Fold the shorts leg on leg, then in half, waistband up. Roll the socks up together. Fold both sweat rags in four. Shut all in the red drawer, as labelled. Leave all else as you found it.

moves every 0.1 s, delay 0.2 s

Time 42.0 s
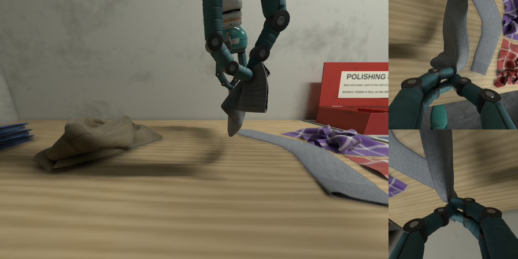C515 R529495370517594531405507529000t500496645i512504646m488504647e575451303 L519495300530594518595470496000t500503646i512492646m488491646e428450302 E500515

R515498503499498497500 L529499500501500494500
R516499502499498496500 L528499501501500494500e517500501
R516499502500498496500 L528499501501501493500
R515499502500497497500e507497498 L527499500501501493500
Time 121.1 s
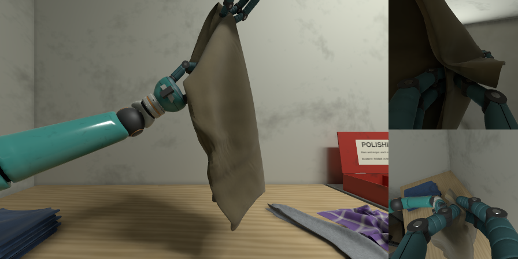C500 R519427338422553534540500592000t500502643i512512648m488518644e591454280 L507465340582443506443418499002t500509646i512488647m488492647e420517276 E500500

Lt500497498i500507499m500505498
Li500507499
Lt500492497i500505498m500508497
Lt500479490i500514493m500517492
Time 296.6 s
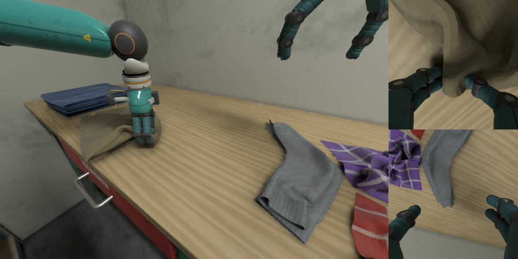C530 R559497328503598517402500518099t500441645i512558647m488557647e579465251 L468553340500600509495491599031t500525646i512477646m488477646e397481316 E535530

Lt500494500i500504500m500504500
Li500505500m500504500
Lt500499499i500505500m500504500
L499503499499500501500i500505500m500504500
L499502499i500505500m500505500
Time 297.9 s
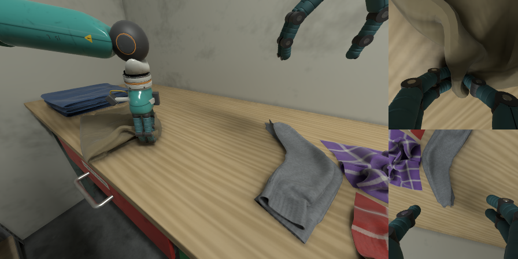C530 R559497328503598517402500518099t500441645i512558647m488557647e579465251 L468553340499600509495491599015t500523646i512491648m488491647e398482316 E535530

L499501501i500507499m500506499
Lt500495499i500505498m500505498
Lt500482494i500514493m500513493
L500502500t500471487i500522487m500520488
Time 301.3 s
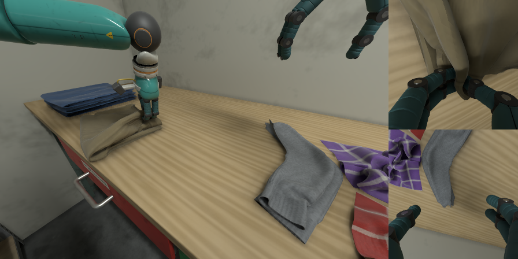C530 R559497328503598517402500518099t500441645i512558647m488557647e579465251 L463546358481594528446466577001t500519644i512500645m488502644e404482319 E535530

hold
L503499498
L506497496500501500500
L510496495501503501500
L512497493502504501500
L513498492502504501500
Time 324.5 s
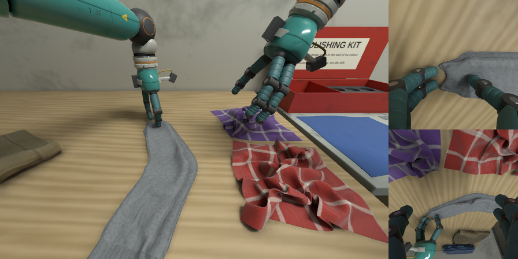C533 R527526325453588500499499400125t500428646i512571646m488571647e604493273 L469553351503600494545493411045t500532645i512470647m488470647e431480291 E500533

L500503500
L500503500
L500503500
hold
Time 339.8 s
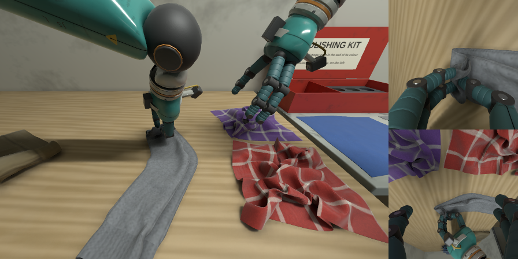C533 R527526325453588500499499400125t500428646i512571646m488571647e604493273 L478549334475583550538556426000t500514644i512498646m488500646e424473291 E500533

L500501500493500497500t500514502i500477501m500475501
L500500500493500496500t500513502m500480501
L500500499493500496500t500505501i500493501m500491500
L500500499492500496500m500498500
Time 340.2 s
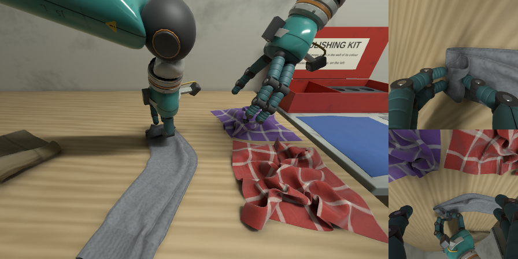C533 R527526325453588500499499400125t500428646i512571646m488571647e604493273 L478549334479589540540545420032t500525645i512476646m488477647e422472291 E500533

L500500499492500496500
L501500499493500496500i500501500
L500500499493500497500
L500500499493500497500
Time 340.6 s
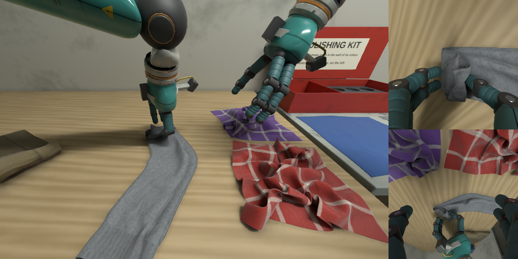C533 R527526325453588500499499400125t500428646i512571646m488571647e604493273 L478549333484594531542535416035t500527646i512474647m488474646e421472290 E500533

L501501499493500496500
L501501498493500496500
L501500498494500497500
L500500499496500498500
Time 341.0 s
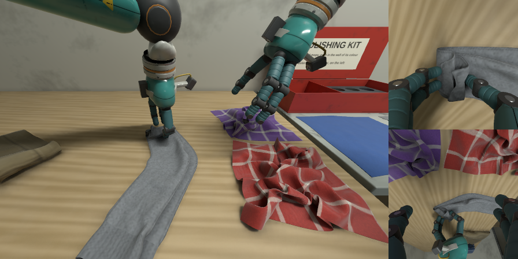C533 R527526325453588500499499400125t500428646i512571646m488571647e604493273 L479550333489597520544523413035t500527646i512475647m488475646e420473290 E500533

L500500500498500499500
L500500500
hold
hold
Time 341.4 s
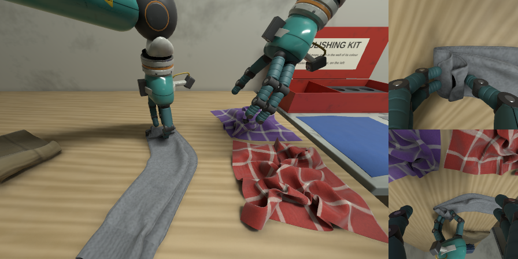C533 R527526325453588500499499400125t500428646i512571646m488571647e604493273 L479550332492598515544517412035t500526646i512475647m488475646e419473290 E500533

hold
L500499501498500499500t500508500i500492500m500492500
L499499503497500498500t500511500i500489500m500489500
L497499505495500497500
L497499505494500497500m500495500
L497499505493500497500
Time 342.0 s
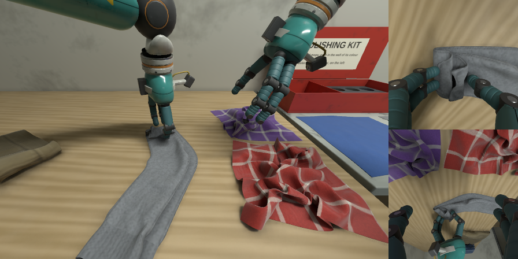C533 R527526325453588500499499400125t500428646i512571646m488571647e604493273 L479549332493599513545515412046t500532646i512469647m488469647e419474290 E500533

L498500504493500496500
L498500503494500496500
L499501502495500497500
L499502502496500498500
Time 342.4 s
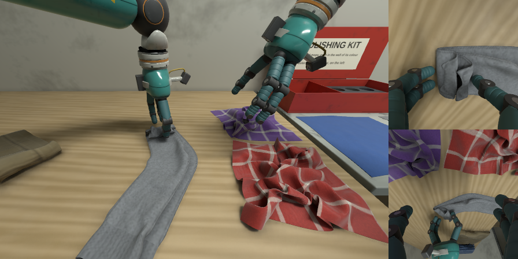C533 R527526325453588500499499400125t500428646i512571646m488571647e604493273 L478549334498600503545504411056t500537646i512464647m488465647e419475290 E500533

L499504501497500499500
L499505501498500499500
L500506501498500499500
L500505501498500499500
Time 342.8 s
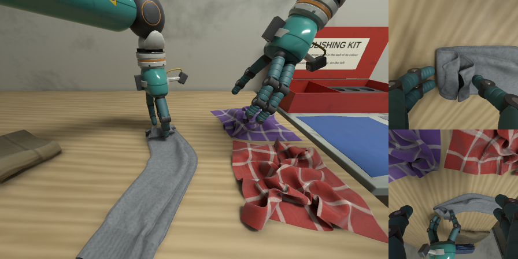C533 R527526325453588500499499400125t500428646i512571646m488571647e604493273 L477550335502600497545496411056t500537646i512464647m488465647e420476290 E500533

L500504501
L499502501499500500500
L500501500
hold
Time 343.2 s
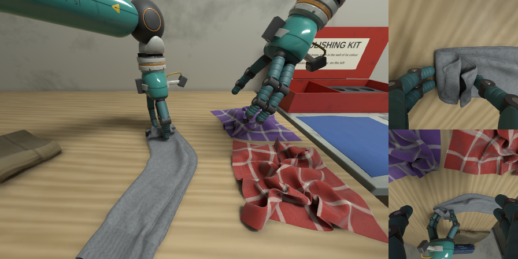C533 R527526325453588500499499400125t500428646i512571646m488571647e604493273 L477552335503600494545493411056t500537646i512464647m488465647e421478290 E500533

hold
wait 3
L500501500
L500502500
hold
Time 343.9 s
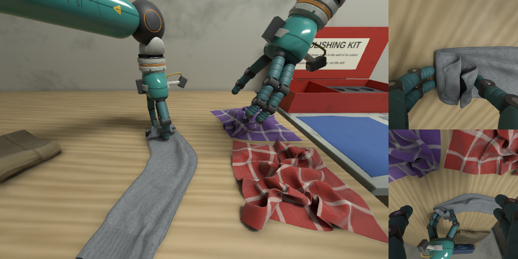C533 R527526325453588500499499400125t500428646i512571646m488571647e604493273 L477552335503600494545493411056t500537646i512464647m488465647e422478290 E500533

L500502500
L500503499
L500503499
L500502500
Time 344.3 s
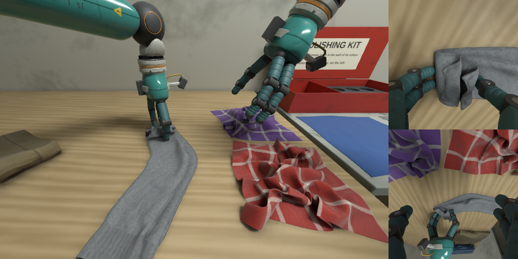C533 R527526325453588500499499400125t500428646i512571646m488571647e604493273 L477553335503600494545493411056t500537646i512464647m488465647e422478290 E500533

L500502500
L500502500
L500502500
hold
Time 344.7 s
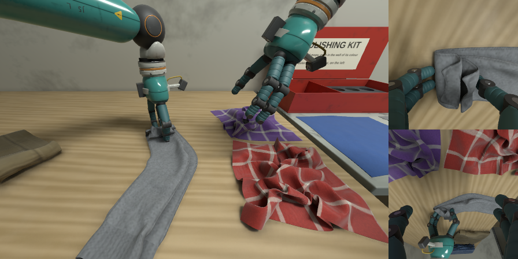C533 R527526325453588500499499400125t500428646i512571646m488571647e604493273 L477554335503600494545493411056t500537646i512464647m488465647e422479290 E500533

hold
Lt500495500i500505500m500505500
hold
Lt500495500m500505500
Lt500495500i500505500m500505500
Lt500494500i500505500m500505500
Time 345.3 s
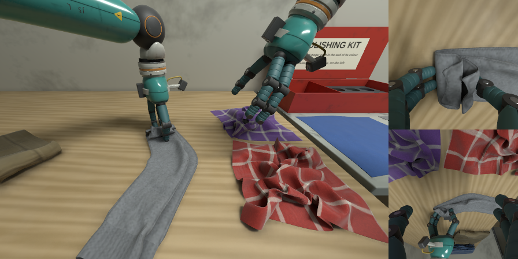C533 R527526325453588500499499400125t500428646i512571646m488571647e604493273 L477554335503600494545493411049t500533646i512467646m488469647e422479290 E500533

Lt500494500i500505500m500505500
Lt500494500i500505500m500505500
Lt500494500i500505500m500505500
Lt500494500i500505500m500505500
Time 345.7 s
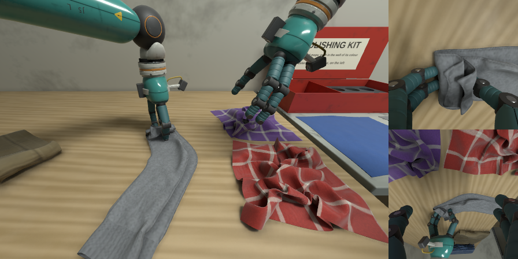C533 R527526325453588500499499400125t500428646i512571646m488571647e604493273 L477554335503600494545493411039t500528646i512470647m488473647e422479290 E500533

Lt500494500i500505500m500505500
Lt500494499i500505500m500505500
Lt500494499i500505500m500505500
Lt500494500i500505500m500505500
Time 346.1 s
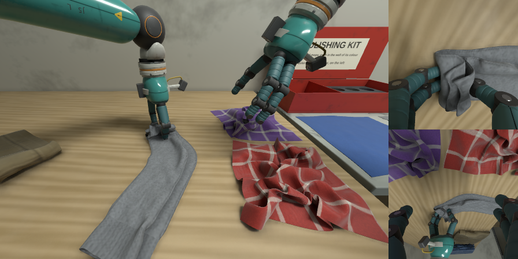C533 R527526325453588500499499400125t500428646i512571646m488571647e604493273 L477554335503600494545493411027t500521646i512476646m488479647e422479290 E500533

Lt500495500i500505500m500505500
Lt500495500i500505500m500505500
Lt500494500i500505500m500506500
Li500505500m500506500
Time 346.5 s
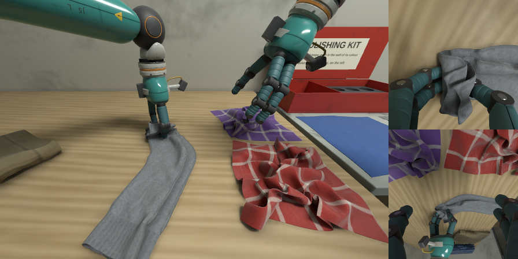C533 R527526325453588500499499400125t500428646i512571646m488571647e604493273 L477554335503600493545493411017t500516646i512480646m488484647e422479290 E500533

Lt500494500i500505500m500506500
Lt500494499i500505500m500507499
Lt500498499i500505500m500508499
Li500506500m500508499
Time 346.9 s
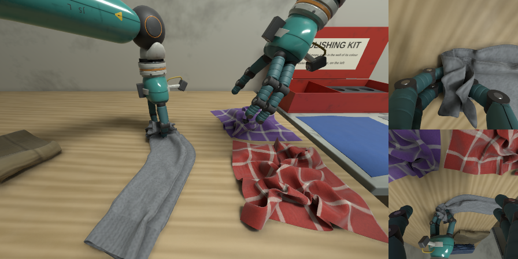C533 R527526325453588500499499400125t500428646i512571646m488571647e604493273 L477554335503600493545493411008t500512646i512485647m488488648e422479290 E500533

Li500507499m500508498
Lt500498499i500507499m500504498
Li500507499
Li500507499
Li500508499
L500502500t500497499i500508499m500503499
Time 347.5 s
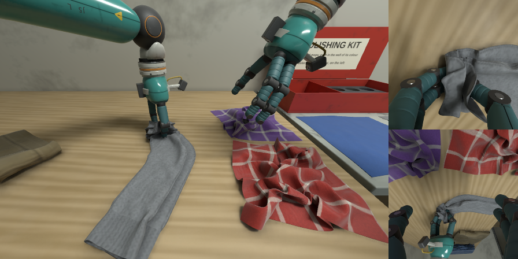C533 R527526325453588500499499400125t500428646i512571646m488571647e604493273 L477554335503600493545493411007t500514646i512490648m488490648e422479290 E500533

Lt500497499i500506499
Lt500492497i500507497m500507497
Lt500486495i500510495m500511496
Lt500483492i500513493m500513494
L500501499t500483493i500512494
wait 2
L500500500t500484493
L500499500501500500500t500491495i500505496m500505497
L500498500502500500500t500503498i500492498m500493499
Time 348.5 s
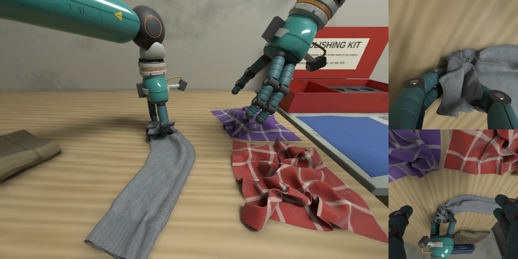C533 R527526325453588500499499400125t500428646i512571646m488571647e604493273 L477554335503600493545493411005t500514646i512493648m488492647e422479290 E500533

Lt500511499i500483499m500485499
L500499500t500512500i500482500m500484500
Lt500510500m500487500
Lt500504500i500494500m500494500
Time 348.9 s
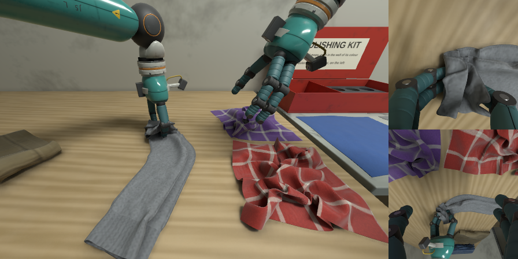C533 R527526325453588500499499400125t500428646i512571646m488571647e604493273 L477554335503600495545494411020t500520645i512483646m488483646e421479290 E500533

Li500499500m500499500
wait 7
L500497500501499501500
L500493500502499502500
L500491500502500502500
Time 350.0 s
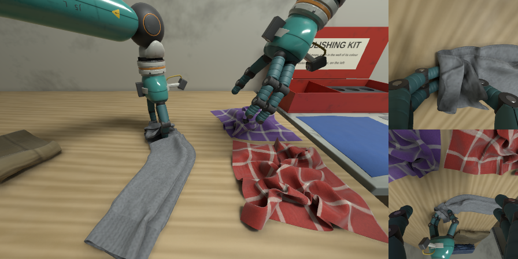C533 R527526325453588500499499400125t500428646i512571646m488571647e604493273 L477554335503600495545495411035t500526645i512475647m488475646e421478290 E500533

L500492500502500501500
L500493500502500501500
L500493500502500501500
L501495500
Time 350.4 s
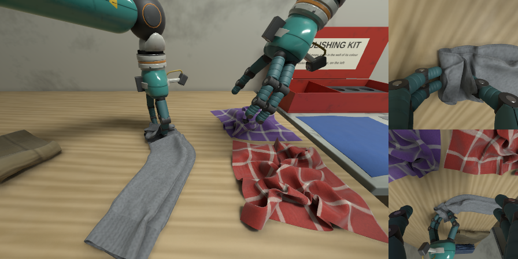C533 R527526325453588500499499400125t500428646i512571646m488571647e604493273 L477550335501600499546499411035t500527645i512475647m488475646e420476290 E500533

hold
hold
hold
hold
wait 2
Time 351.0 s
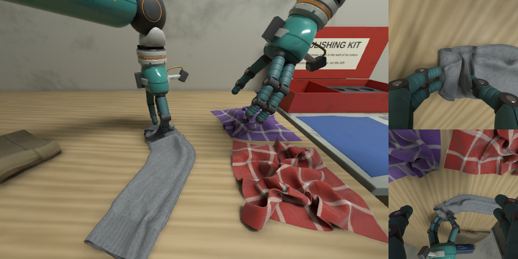C533 R527526325453588500499499400125t500428646i512571646m488571647e604493273 L477548335500600500546500411035t500527645i512475647m488475646e420475290 E500533

Lt500514502
Lt500512501
Lt500512501
Lt500511500
Lt500509500
Lt500507500
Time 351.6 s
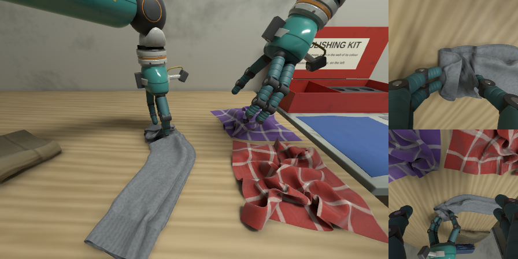C533 R527526325453588500499499400125t500428646i512571646m488571647e604493273 L477548335500600500546500411047t500539646i512475647m488475646e420475290 E500533

Lt500505500
Lt500504501
hold
Lt500503501
Lt500504500
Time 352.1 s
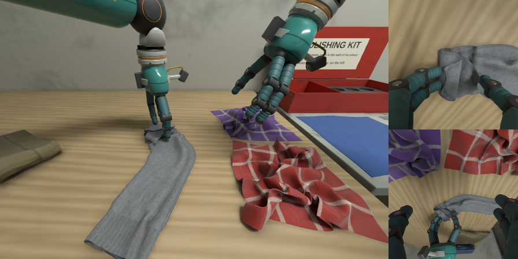C533 R527526325453588500499499400125t500428646i512571646m488571647e604493273 L477548335500600500546500411059t500551647i512475647m488475646e420475290 E500533

Lt500504500
L499500500t500504500
L498499502498500499500
L498498504496500498500t500503500
L498498505495500497500t500503500
L498499505494500497500t500503500
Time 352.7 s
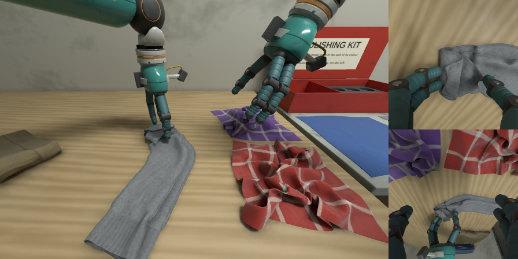C533 R527526325453588500499499400125t500428646i512571646m488571647e604493273 L477548336501600498546498411063t500555647i512475647m488475646e420475290 E500533

L497498505493501497500t500503500
L497498506492501496500t500503500
L497499506491500495500t500503500
L497501505491500495500t500503500
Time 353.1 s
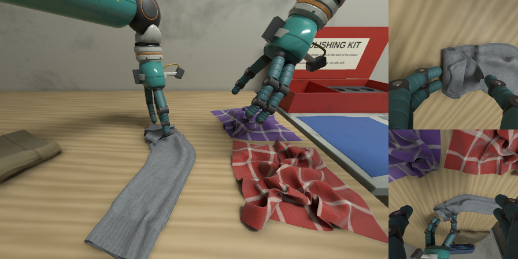C533 R527526325453588500499499400125t500428646i512571646m488571647e604493273 L476547338506599488545487412066t500558648i512475647m488475646e423476290 E500533

L498502503492500496500t500503500
L499503501494500497500t500503500
L500504501496500498500t500503500
L500506501498500499500t500503500
